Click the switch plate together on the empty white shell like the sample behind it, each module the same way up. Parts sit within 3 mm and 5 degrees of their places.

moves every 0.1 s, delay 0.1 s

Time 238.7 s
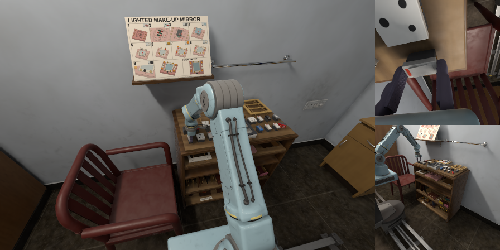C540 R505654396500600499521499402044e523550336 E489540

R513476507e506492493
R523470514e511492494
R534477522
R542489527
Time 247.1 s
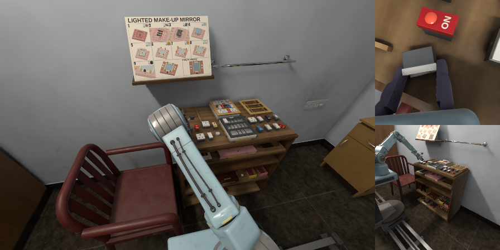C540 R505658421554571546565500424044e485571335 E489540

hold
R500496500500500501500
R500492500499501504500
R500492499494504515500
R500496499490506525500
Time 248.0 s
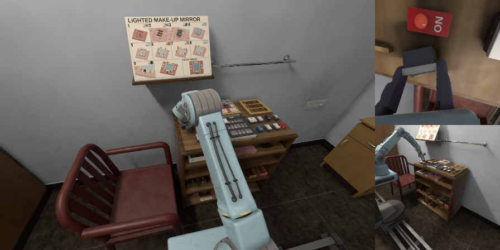C540 R504655421510597523550515415044e518560344 E489540

R498498500485508533500
R498497500482508534500
R498497500480508534500
R498497500479508533500
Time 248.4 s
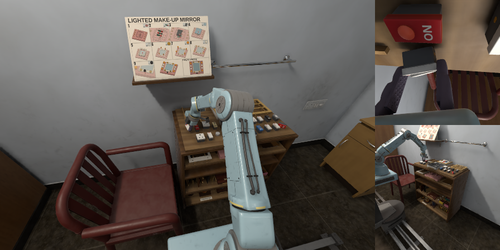C540 R503654421464593500531512406044e544568352 E489540

R498498500481507529500e535534515
R499499500486506522500
R499502500492504514500
R500506500
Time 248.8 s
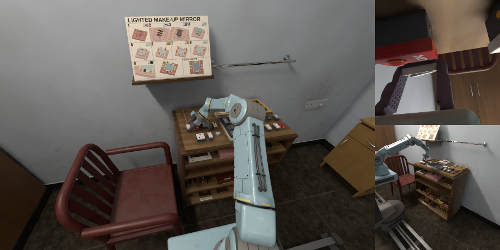C540 R502653421436575487521501402044e555579357 E489540

R500508500499500502500
hold
hold
R499504499500500499510
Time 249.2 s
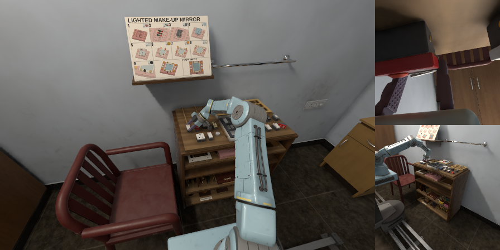C540 R503654421434574486521501402044e556581357 E489540

R499504499500500499509
hold
hold
R500499500
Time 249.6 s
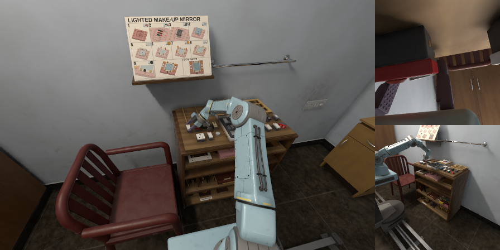C540 R502655420434574486521500402053e556581357 E489540

R500494501
R500488500500500499500
R501483500501500494500
R501480499502500487500
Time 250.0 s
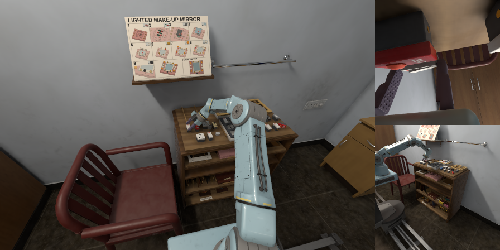C540 R502651420437577487521500402053e554577356 E489540

R500486499505500477500
R500494499507500467500
R500500499507500465500
R500500499507500468500
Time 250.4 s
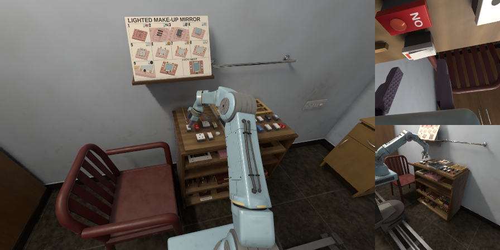C540 R503647420480598495520500402053e536566351 E489540

R501500500506500476500
R500500500504500484500
R502501501501500492500
R500501500500499497500
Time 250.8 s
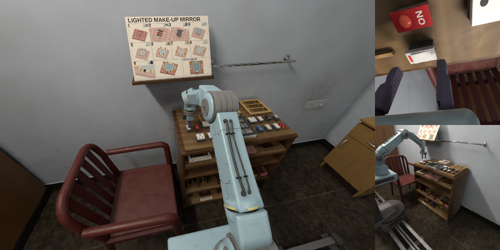C540 R503647420499600500520500402053e525564348 E489540

hold
hold
R500507501
R501515501
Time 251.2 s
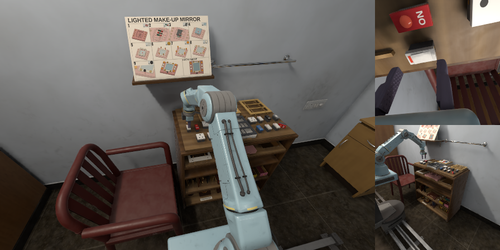C540 R503648420500600500521500402053e524565349 E489540

R501517501
R500515500
R500509501
hold
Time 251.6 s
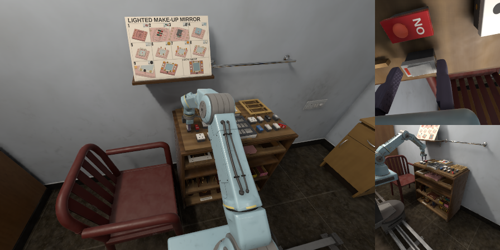C540 R503655420500600500521500402053e524568350 E489540

hold
R500500500500499500482
hold
hold
hold
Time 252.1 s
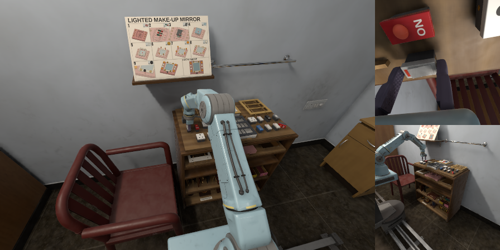C540 R503654421500600500522500402045e524568350 E489540

hold
hold
hold
hold
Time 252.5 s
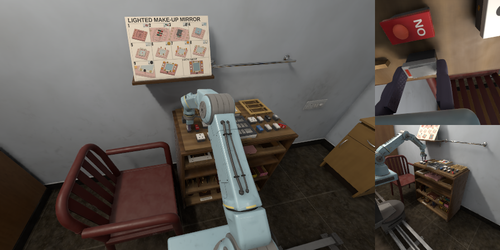C540 R503654421500600500522500402044e524568350 E489540

R501493500
R504485501
R514475503
R525470506
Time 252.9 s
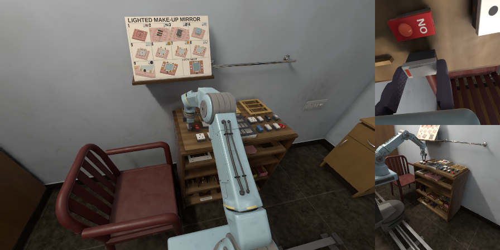C540 R506649421500600500522500402044e526565349 E489540

R539476508500501500500
R548487510
R553494511
R553497511
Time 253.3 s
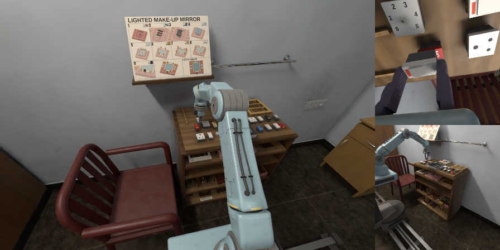C540 R525641425500600500521500402044e536563349 E489540

R554497512
R554497512
R553497511
R553498511
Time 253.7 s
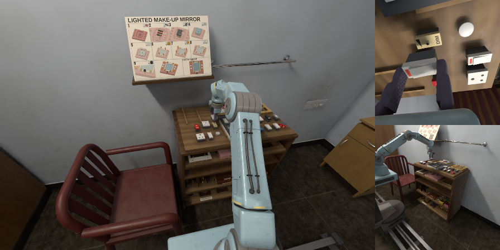C540 R549640430500600500521500402044e548568351 E489540

R550498511
R545499509
R532501506
R520502504
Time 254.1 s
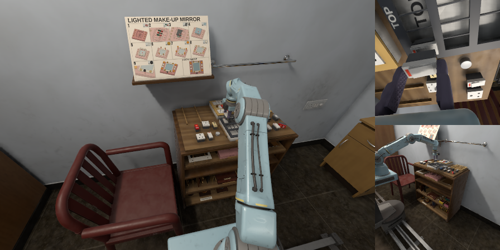C540 R568640434500600500521500402044e557575354 E489540

R508501503
R503500501
hold
hold
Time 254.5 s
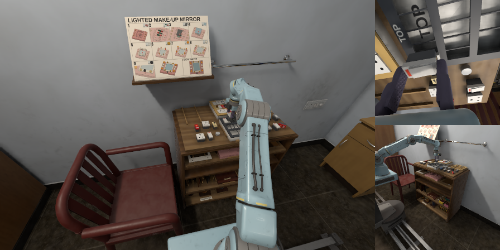C540 R570640435500600500521500402044e558577355 E489540

R499509500500501500500
R499517500500501501500
R500520500
R501516500
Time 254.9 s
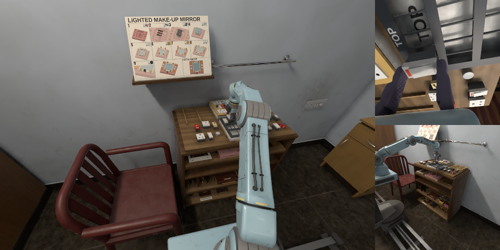C540 R570646435499600500520500402044e559578356 E489540

R500510500
hold
hold
hold
R500505500
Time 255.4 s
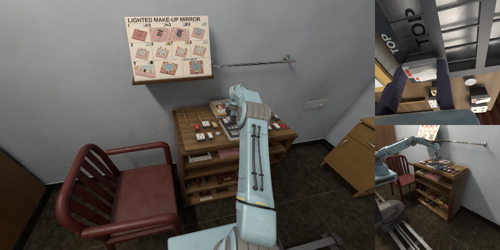C540 R570648435499600500520500402044e559579356 E489540

R500509500500500500510
R500507500500500500504
R500500500
R500491499
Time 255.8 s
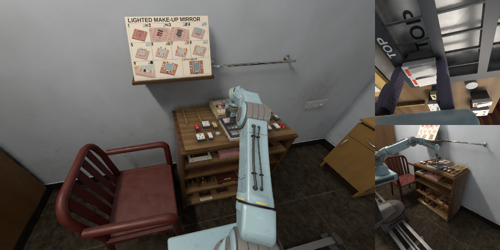C540 R570651435499600500520500402048e560580356 E489540

R500485500500500500460
R499488505501500500460
R498496509500500499460
R498503508500500499500
